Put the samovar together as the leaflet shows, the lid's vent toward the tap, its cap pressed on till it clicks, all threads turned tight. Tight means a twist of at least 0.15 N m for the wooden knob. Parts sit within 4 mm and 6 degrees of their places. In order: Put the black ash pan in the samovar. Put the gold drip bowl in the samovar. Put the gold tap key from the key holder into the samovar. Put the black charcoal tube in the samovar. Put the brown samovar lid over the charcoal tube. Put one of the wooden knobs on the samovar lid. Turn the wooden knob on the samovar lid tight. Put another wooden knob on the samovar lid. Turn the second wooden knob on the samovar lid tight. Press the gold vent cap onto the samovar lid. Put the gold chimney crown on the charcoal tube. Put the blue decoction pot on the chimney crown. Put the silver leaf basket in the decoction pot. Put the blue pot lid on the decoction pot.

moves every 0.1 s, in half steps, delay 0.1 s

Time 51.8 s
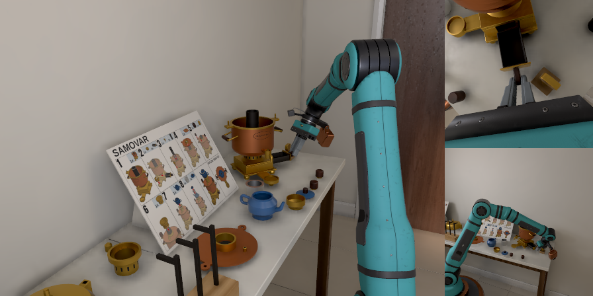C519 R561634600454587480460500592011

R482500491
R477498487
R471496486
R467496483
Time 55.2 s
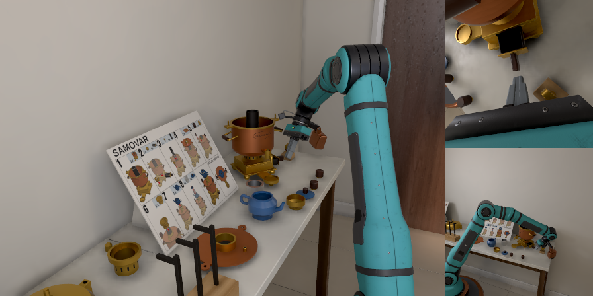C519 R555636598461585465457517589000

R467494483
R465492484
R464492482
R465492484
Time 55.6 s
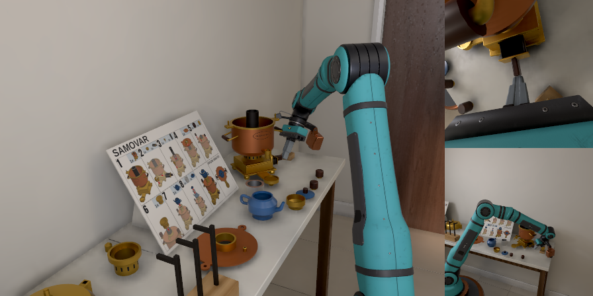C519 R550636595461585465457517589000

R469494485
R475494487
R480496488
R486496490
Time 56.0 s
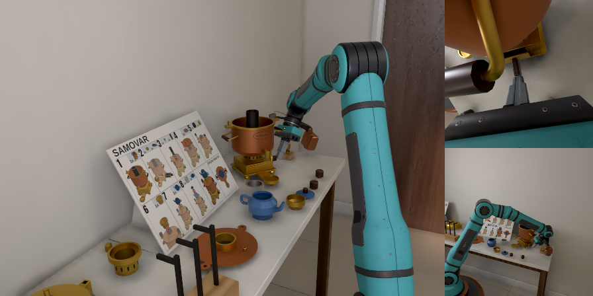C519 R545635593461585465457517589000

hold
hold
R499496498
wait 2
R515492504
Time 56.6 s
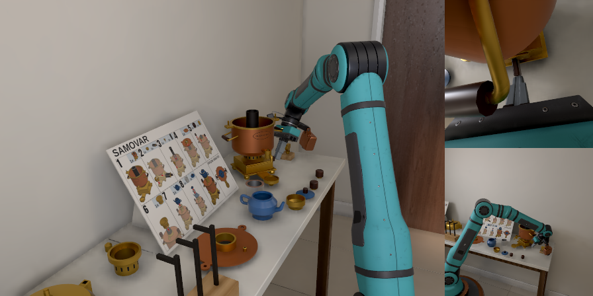C519 R544635593461585465457517589000

R533484509499500502510
R560464506501500502506
R578448488502500501510
R583450446504502499500
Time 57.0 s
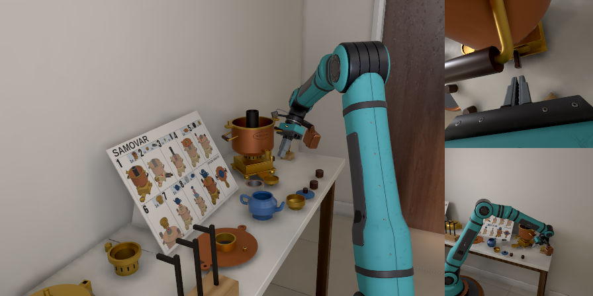C519 R551631594461585465457516589002

R581466402504502499516
R572484368506502500500
R561492355506502500511
R542492348509502498500
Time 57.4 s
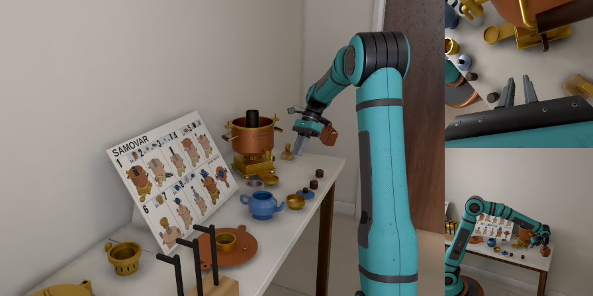C519 R564627576460586469458513590029

R522494344509502498512
R498492342509502498500
R479492343509502498513
R462492346511502499500
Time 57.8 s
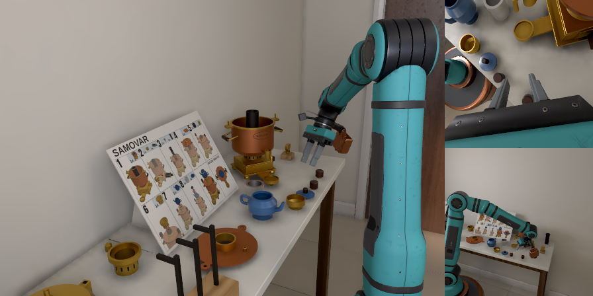C519 R565626548460588474460509591054

R446492348511504499513
R437492352511504499500
R434492355511504499510
R437496366511502499500
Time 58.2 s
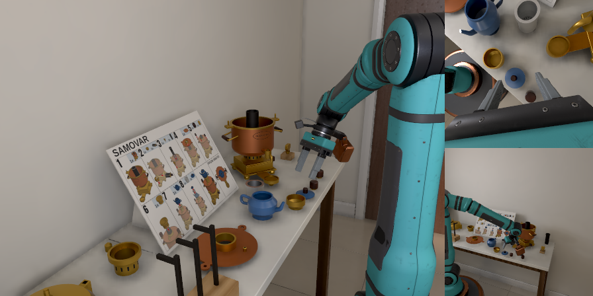C519 R555625524460590481462503593077

R446502381509502498500
R461516417
R478526450
R491526479
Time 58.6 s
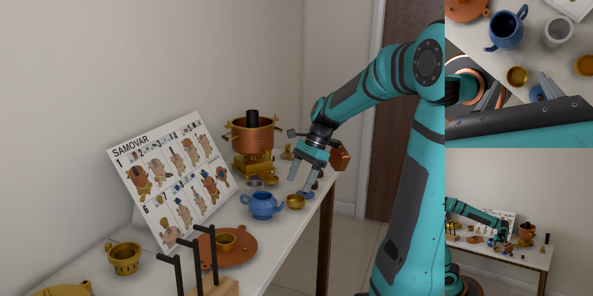C519 R548628511461591484463500593077

hold
hold
hold
R501498498
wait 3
R501508498502500501500
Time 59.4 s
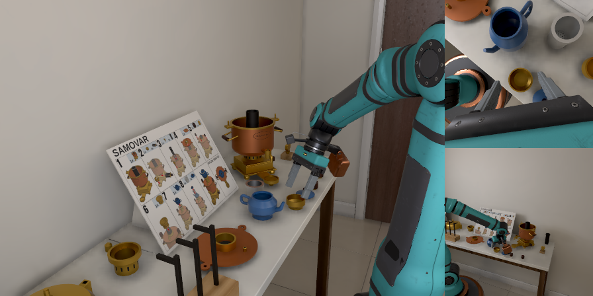C519 R548630510461591484463500593077

R502520501
R502534501
R502538501
R500534500
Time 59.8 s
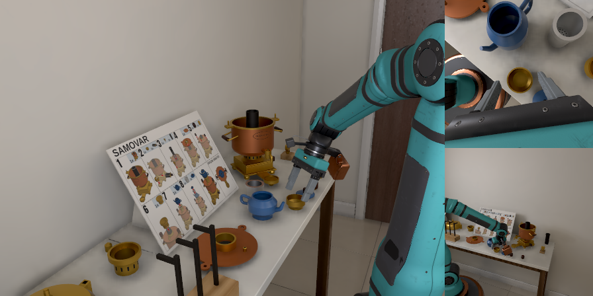C519 R548634511461591485463500593077

R501526498
hold
R501506498
hold
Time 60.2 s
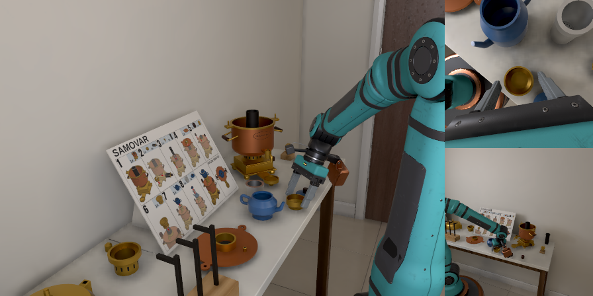C519 R548638511461591485463500593077

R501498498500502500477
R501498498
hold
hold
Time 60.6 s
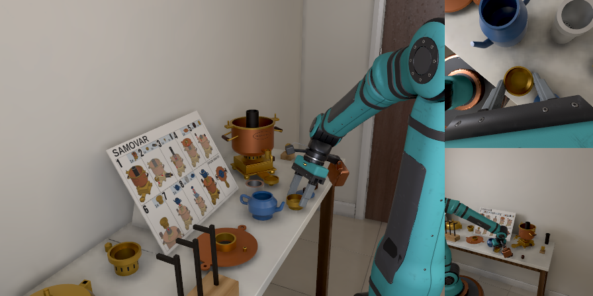C519 R548638511461591485464500593057

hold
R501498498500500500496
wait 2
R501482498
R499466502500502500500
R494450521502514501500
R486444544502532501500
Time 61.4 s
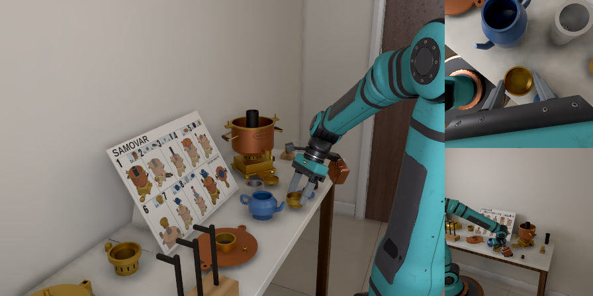C519 R548634511461591486465500594057

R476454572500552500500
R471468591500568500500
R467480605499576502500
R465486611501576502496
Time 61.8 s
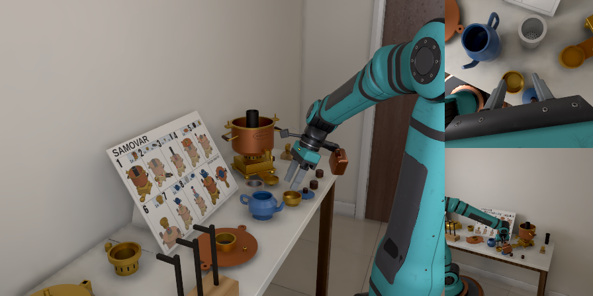C519 R544628525458591499498500600053

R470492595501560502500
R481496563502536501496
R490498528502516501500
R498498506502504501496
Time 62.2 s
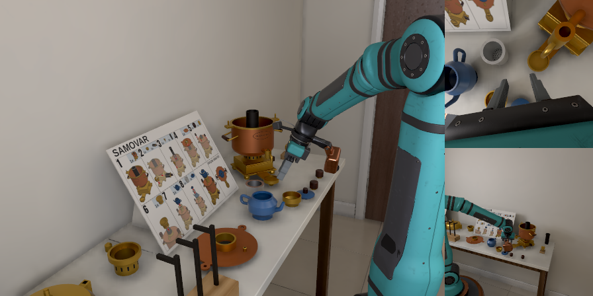C519 R540627537459591510524500597045

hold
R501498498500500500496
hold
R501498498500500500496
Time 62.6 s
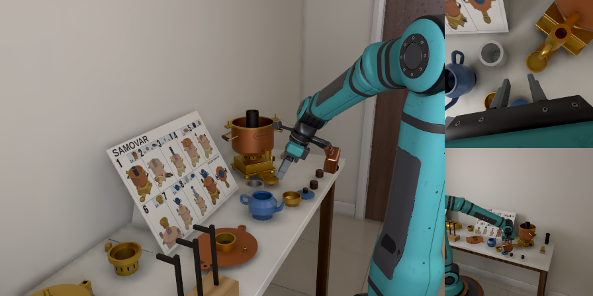C519 R540627537459591511525500597037

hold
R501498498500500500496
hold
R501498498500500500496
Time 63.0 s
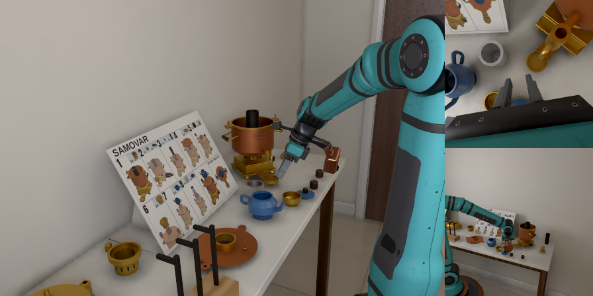C519 R539628537459591510525500597029

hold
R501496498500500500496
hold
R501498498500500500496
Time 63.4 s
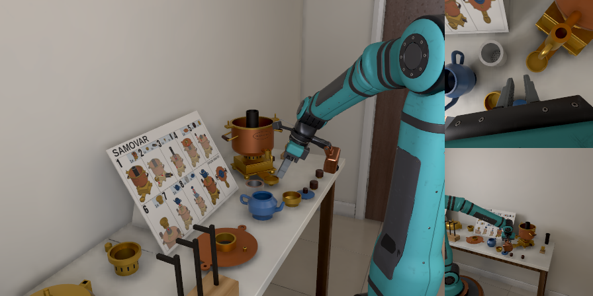C519 R540627537459591510525500597021

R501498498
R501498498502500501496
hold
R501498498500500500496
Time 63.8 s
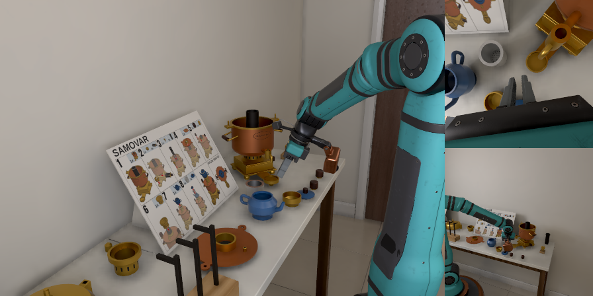C519 R539627538459591511525500597013

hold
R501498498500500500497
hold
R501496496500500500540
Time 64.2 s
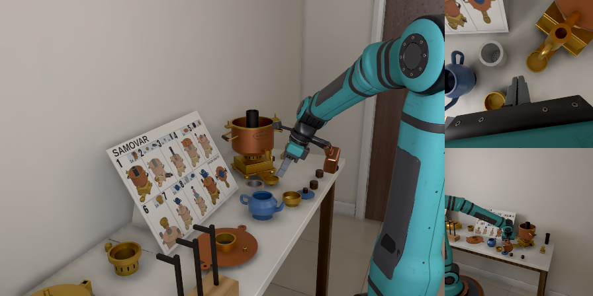C519 R540627537459591511525500597001

R504496485500496500540
R509494469500490500540
R518492443500478500523
R525490418500470500525
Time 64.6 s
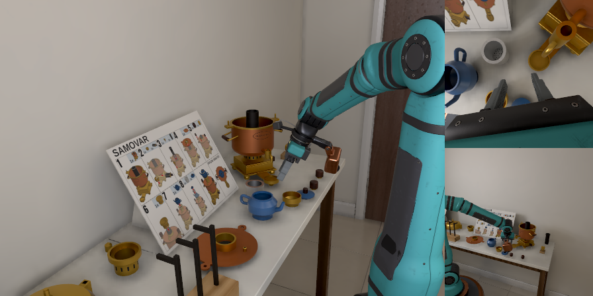C519 R541627532458591508518500598071

R529494402500464500500
R530498398500464500500
R524512421500472500500
R515522452
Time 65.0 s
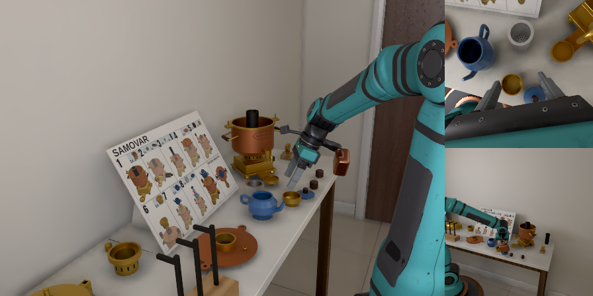C519 R545627518458591501501499600076

R506524479500492500500
R502516492
hold
hold
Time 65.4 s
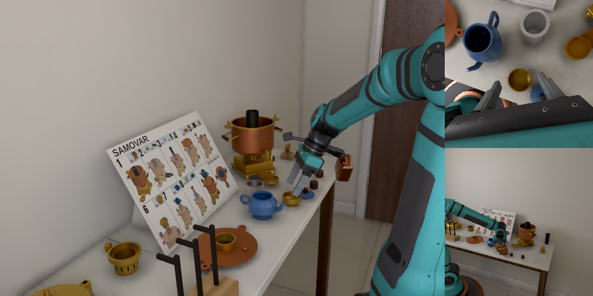C519 R546630516458591499497499600076

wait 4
R502500501
hold
hold
R501498498
hold
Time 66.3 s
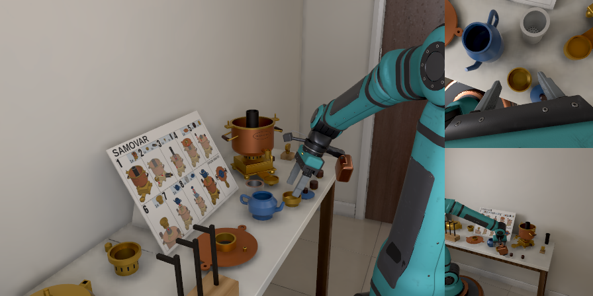C519 R546630516458591499497500600076

hold
R501508498
R501520498498500499500
R501530498
R500534500
R502530499
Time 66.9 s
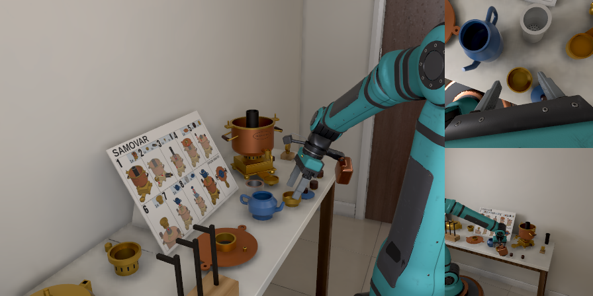C519 R546634516458591498497501600076

R502524499
R502514499
R501506498
hold
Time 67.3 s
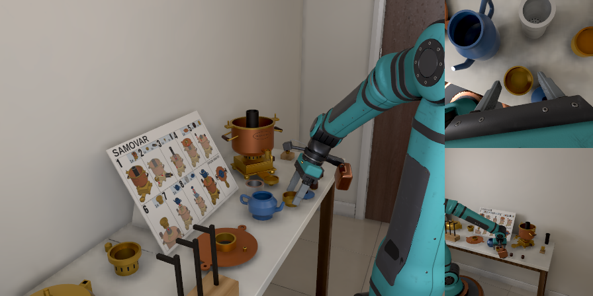C519 R546638516458591498497501600076

R501498498500500500478
hold
hold
hold
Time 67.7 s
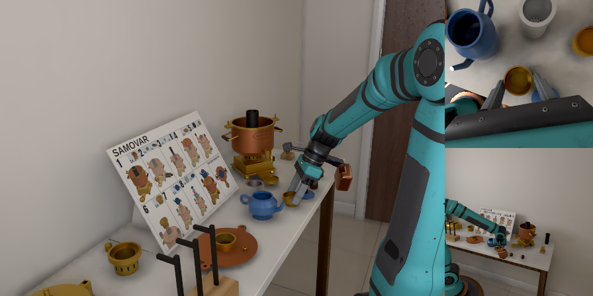C519 R546638516458591498497501600057

hold
R501498498500500500496
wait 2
R501482498
R499464504500502500500
R493448525500512500500
R485442554500524500500
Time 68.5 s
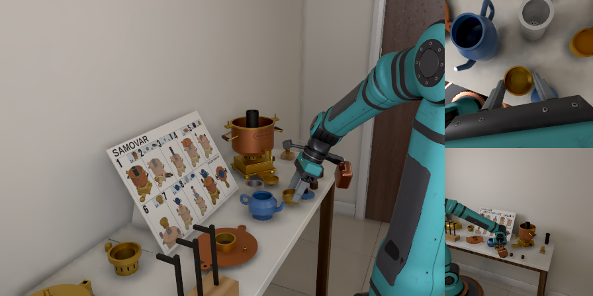C519 R546634517458591499499501600057

R473452590500540500500
R466466615502548501500
R463484620501546502500
R465496613501536502500
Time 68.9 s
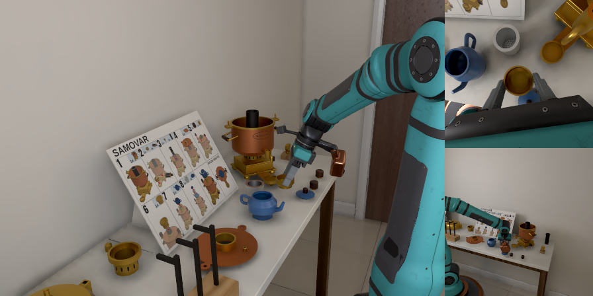C519 R541628533459591509523501597057

R468504595501524502500
R470510577
R475510560
R480508544
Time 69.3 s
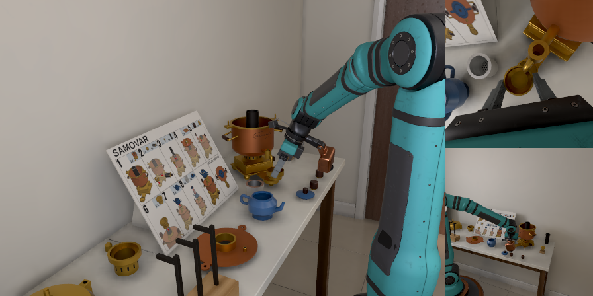C519 R536629548460591513533501595057

R488506528
R494502513
hold
R500496500
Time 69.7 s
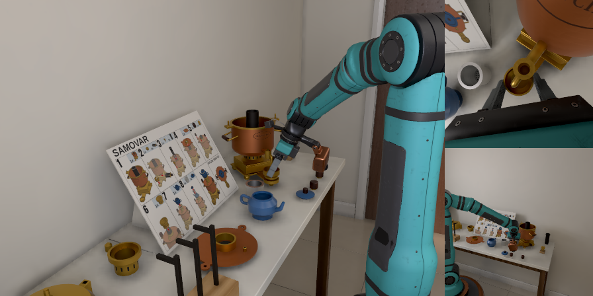C519 R534630552460590513533501595057

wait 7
R499496496
hold
hold
hold
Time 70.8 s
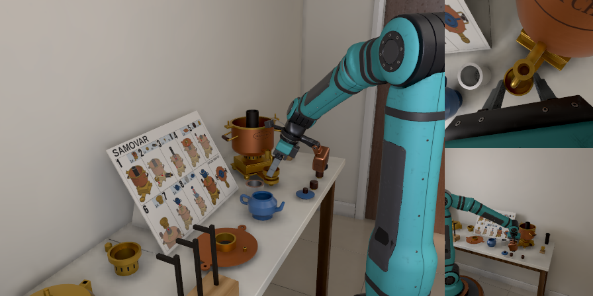C519 R534630551460590513533501595057

hold
R501502498501500498500
R501506498
R501512498
R501512498
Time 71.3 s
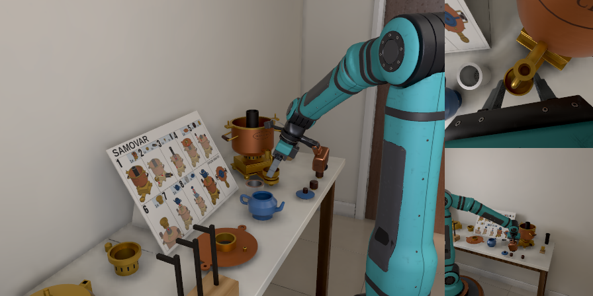C519 R534632551460591513533500595057

hold
hold
hold
hold
R501498498500500500514
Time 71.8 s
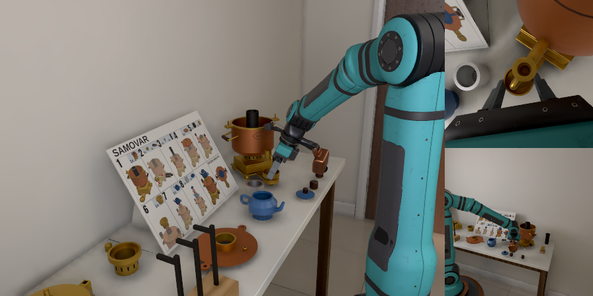C519 R534633551460591513533500595057

hold
hold
hold
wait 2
R502482494
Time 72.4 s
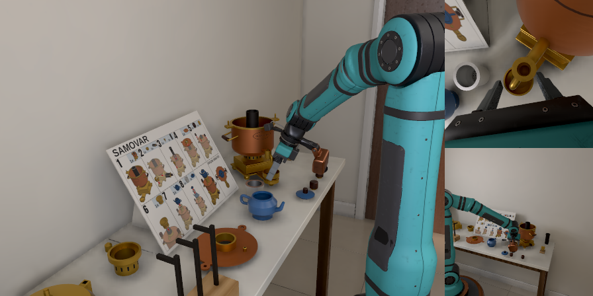C519 R534633551460591513533500595071

R508466488500500500497
R525446476501494498500
R545436471499482496496
R569430496498464493500
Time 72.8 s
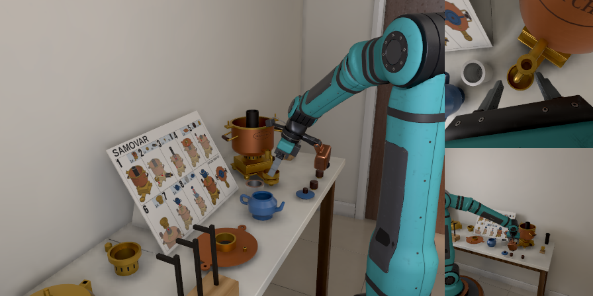C519 R537626549461591512530500595064

R587426532498448491496
R596428564499436489500
R600430582499430487496
R592438596500426485500
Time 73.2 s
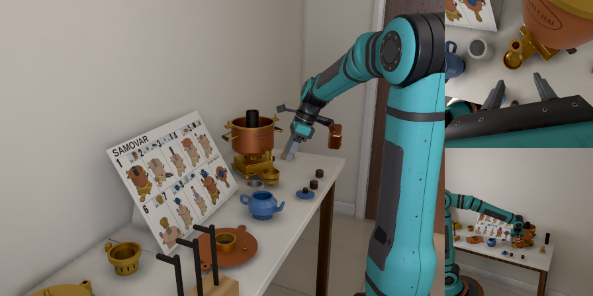C519 R554613558465594498493500600056

R582448610502422484496
R559468624504422485500
R537488635506422487496
R513510642508426488500
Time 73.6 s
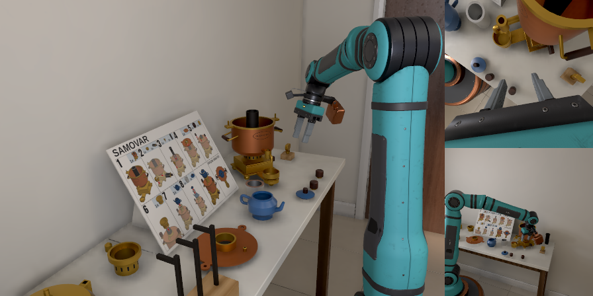C519 R563608575475596488456500590048

R494524643507430489496
R482534642509434490500
R476538639508438492496
R476540624508444494500
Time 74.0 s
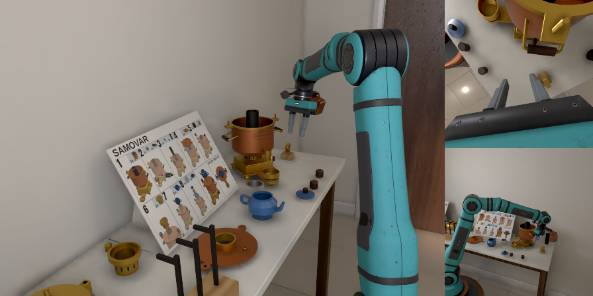C519 R561613599486598484425500567040

R477542606507454496496
R485542570505470497500
R491540539504484499496
R496528513
